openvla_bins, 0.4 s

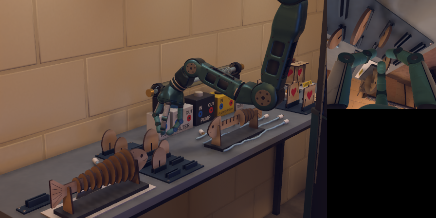R 3 73 1840, -22 97 3, 75 19 -63, 22, tips 0 -20 153, 16 9 152, -17 10 153. Base. Camera 711, 0 -96 -29

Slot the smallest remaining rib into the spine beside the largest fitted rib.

128 129 129 128 128 128 39 128 128 128 128 128 128 128 128 128 128 128 128
